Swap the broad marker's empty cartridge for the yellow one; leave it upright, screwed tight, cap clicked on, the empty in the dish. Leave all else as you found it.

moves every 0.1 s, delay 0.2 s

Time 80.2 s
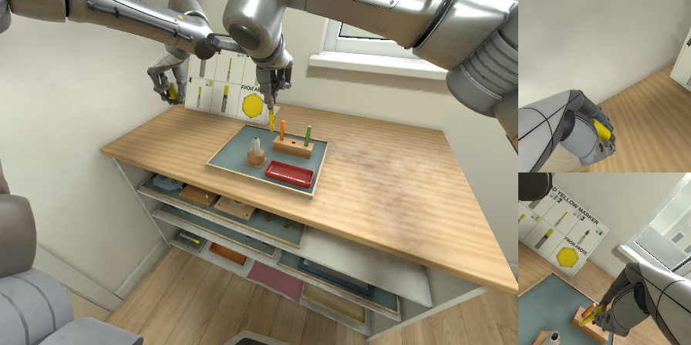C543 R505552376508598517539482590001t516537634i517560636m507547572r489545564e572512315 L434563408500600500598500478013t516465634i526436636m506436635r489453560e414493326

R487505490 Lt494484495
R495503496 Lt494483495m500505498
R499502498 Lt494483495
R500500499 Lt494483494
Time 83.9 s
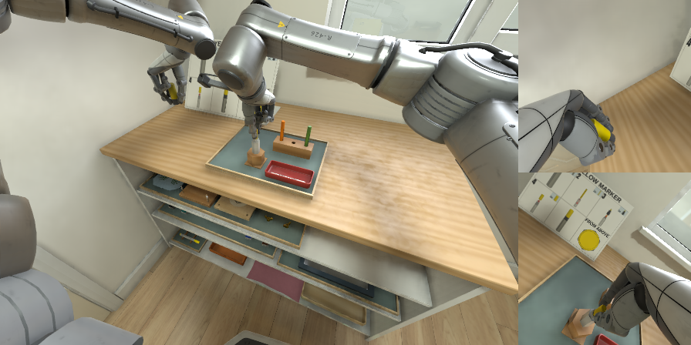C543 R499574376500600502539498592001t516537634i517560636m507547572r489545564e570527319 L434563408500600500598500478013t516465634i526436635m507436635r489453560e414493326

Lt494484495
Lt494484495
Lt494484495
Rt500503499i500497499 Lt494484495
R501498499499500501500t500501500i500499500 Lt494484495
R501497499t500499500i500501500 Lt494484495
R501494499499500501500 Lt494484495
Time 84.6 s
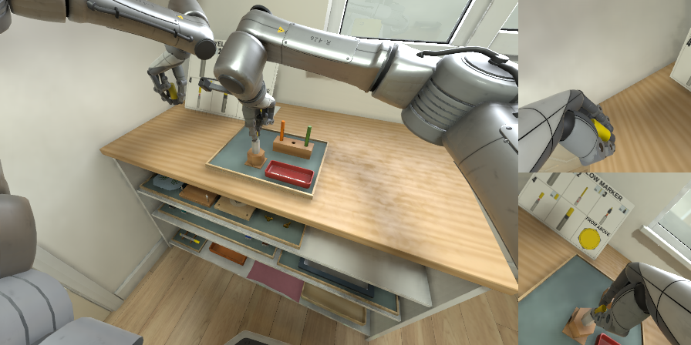C543 R499575376500600502539498592001t516536634i517560636m507547572r489545564e570527319 L434563408500600500598500478013t516465634i526436635m507436635r489453560e414493326

R501489499t500499500i500501500 Lt494484495
R501484498t500499500i500501500 Lt494484495
R506480496t499496500i499505500 L504498497t494484494
R515477491t499493500i499510500m500500502r500499503 L509499494t494484494
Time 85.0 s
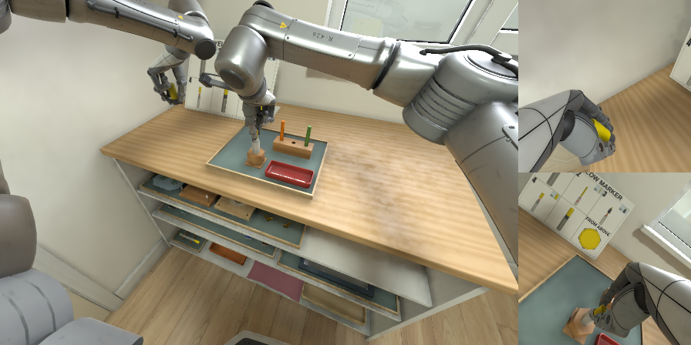C543 R499572376499600500539500592004t516535634i517562636m507547572r489545564e570525319 L434563408500600500598500478013t516465634i526436635m507436635r489453560e414493326

R528479485m500501504r500499505 L519499489t494484495
R541485479t500498500m500501504r500499505e540497491 L531499483t494484495
R549491474m500501504r500499504e549502488 L541499479t494484495
R553494473e551501484 L547500476t494484495
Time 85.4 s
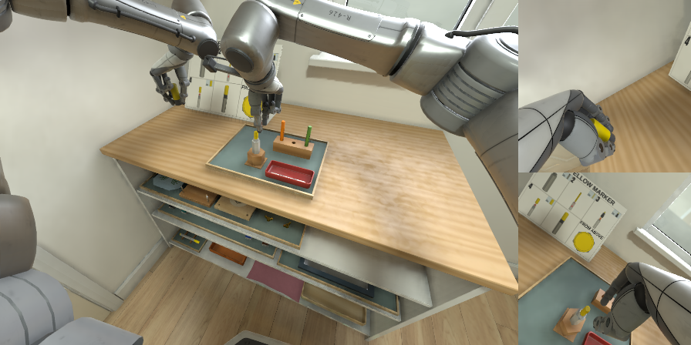C543 R506564372499600501539500592015t515529634i516571636m507548575r489544568e581521316 L439563406500600500598500478013t516465634i526436635m507436635r489453560e416492326

R553494472499500499500m499500502e550489477 L548501475t494484495
R553495472m499500502r500500501e550487472 L547501475t494484495
R553494472 L548500475t494484495
R553495472m500499501 L548500475t494484495e533493503
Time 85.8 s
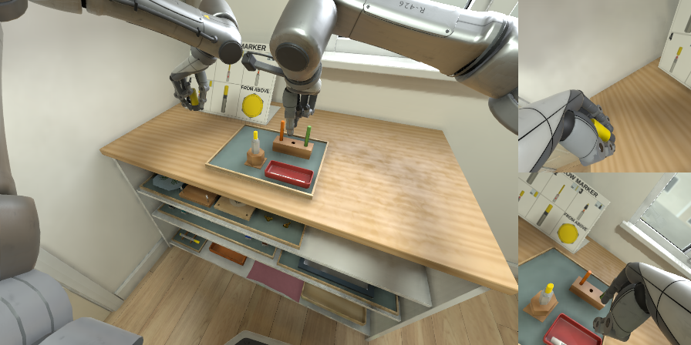C543 R527562361499600501539499592015t515529634i516572636m507548578r489543571e602518307 L457564397500600500598500478013t516465634i526436635m507436635r489453560e425488327

R553494472m500499501 L548500475t494484495
R553495472 L548501475t494484495
R552495473499500499500m500500501 L545501476t494484495
R551495473m500500501 L541502478t494484495
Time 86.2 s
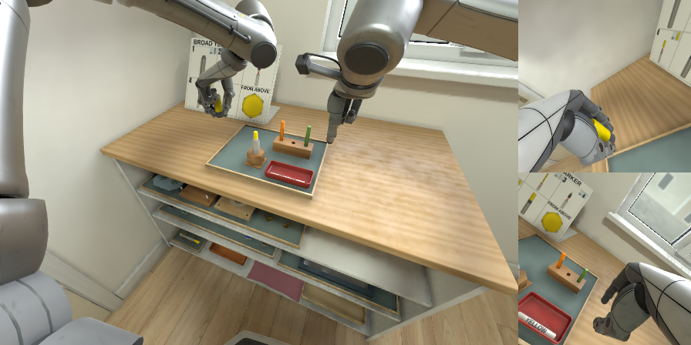C543 R548560351499600501539499592014t515529634i516572636m507547579r489543571e622518293 L476564387500600500598500478013t516465634i526436635m507436635r489453560e437485327

R545495476 L535503481t494484495
R533495482 L528505485t494484495
R520497489 L520505489t494484495e520502501
L512504493t494484495
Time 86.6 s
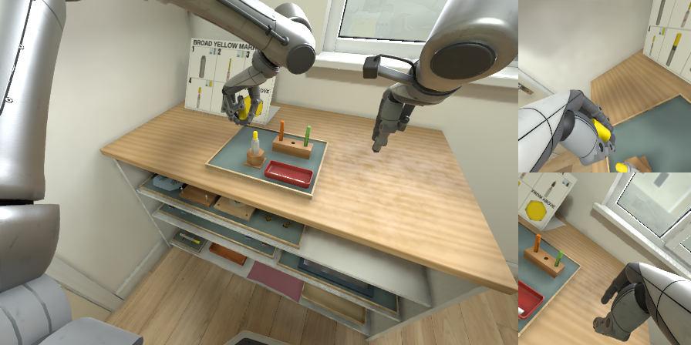C543 R568558341499600501539499592014t515529634i516572636m507547580r489543571e636519276 L492565379500600500598501478013t516465634i526436635m507436635r489453560e448485328

R501499498 L507502495t494484495
Lt494484495
Lt494484495
Lt494484495
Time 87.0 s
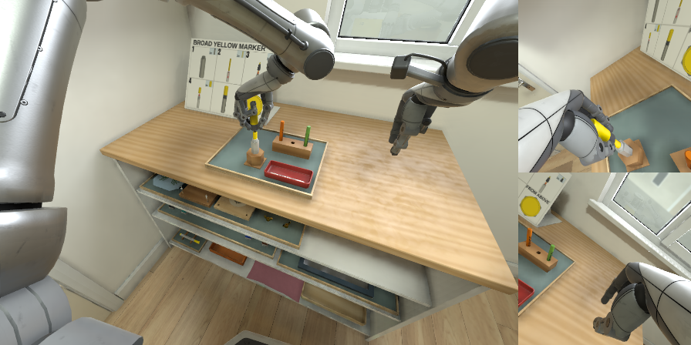C543 R571558339500600500539500592014t515529634i516572636m507547580r489543571e637519274 L498567376500600500598500478013t516465634i526436635m507436635r489453560e452485328

Lt494484495
Lt494484495
Lt494484494
R498499500 L497499500t494484494
R497499500 Lt494484495
Lt494484495
Lt494484495
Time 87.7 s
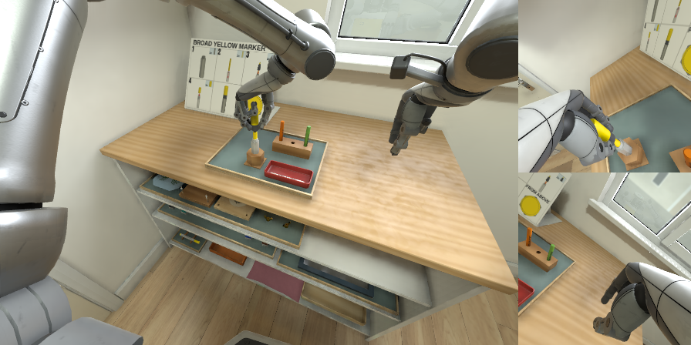C543 R571558339500600500539500592014t515529634i516572636m507547580r489543571e637519274 L497567376500600500598500478013t516465634i526436636m507436635r489453560e451485328

Lt494484495
Lt494484495
L500501499t494484495
L500502499t494484495
L500506499t494484495
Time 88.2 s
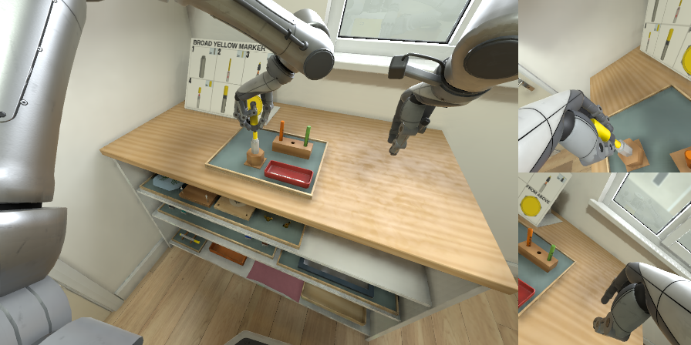C543 R571558339500600500539500592014t515529634i516572636m507547580r489543571e637518274 L497567376500600500598500478013t516465634i526436635m507436635r489453560e451485328

L500510499t494484495
L499513499t494484495
L499512499t494484495
L499510499t494484495
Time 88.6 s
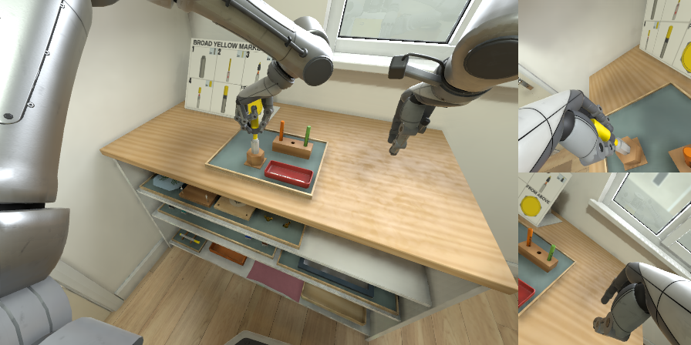C543 R571558339500600500539500592014t515529634i516572636m507547580r489543571e637518274 L498571376500600500598500478013t516465634i526436635m507436635r489453560e452486329

L499508499t494484495
L499505499t494484495
L499503499t494484495
L499501499500503500500t494484495
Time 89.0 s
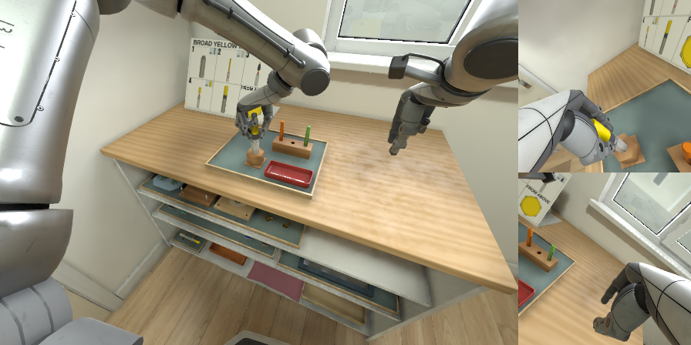C543 R571558339500600500539500592014t515529634i516572636m507547580r489543571e637518274 L497575376500600500598500478013t516465634i526436635m507436635r489453560e453488330

L499500499500508500500t494484494
L499500500500518500500t494484494
L499500500500528500500t494484494
L499500500500541499500t494484495e469496497
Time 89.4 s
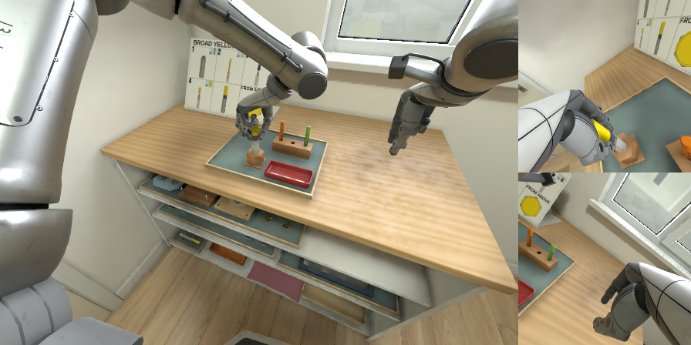C543 R571558339500600500539500592014t515529634i516572636m507547580r489543571e637519274 L497575376499600500594500466013t516465634i526436635m507436635r489453560e450488330

L499500499500552499500t494484495
L499500499500557499500t494484495
L499500499500558499500t494484495e440511497
L499500499500558499500t494484495
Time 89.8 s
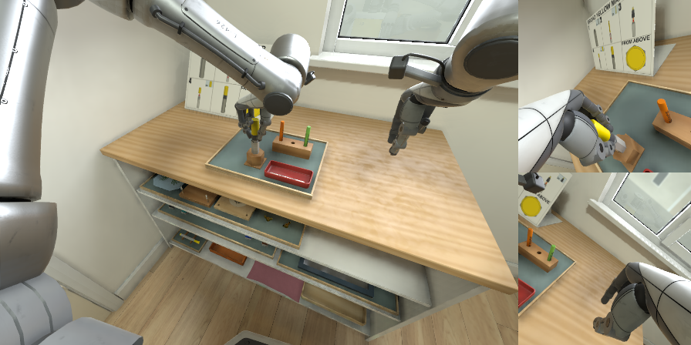C543 R571558339500600500539500592014t515529634i516572636m507547580r489543571e637519275 L498575376499600500553500415013t516465634i526436635m507436635r489453560e434487329

L499500499500558499500t494483495i499509497e440520493
L499500499500558498500t494483495
L499500499500558498500t494483494e455518490
L499500499500552498500t494484494
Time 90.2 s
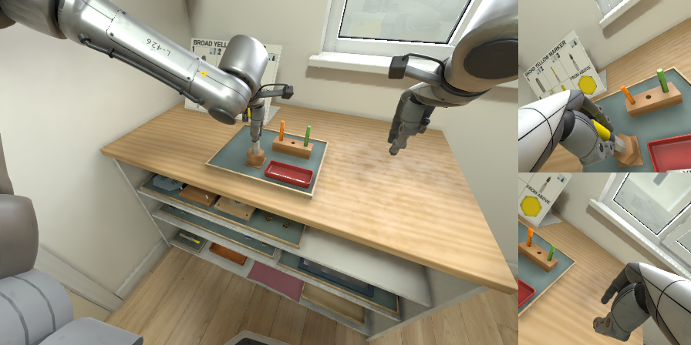C543 R571557339500600500539500592014t515529634i516572636m507547580r489543571e637519275 L498575376498600500474499403013t516465634i527437635m507436635r489453560e411493326

L499500499499545499500t494484494
L500500500499541499500t494484495
L500500500500539499500t494484495e493517508
L500500500500539499500t494484495e489537517
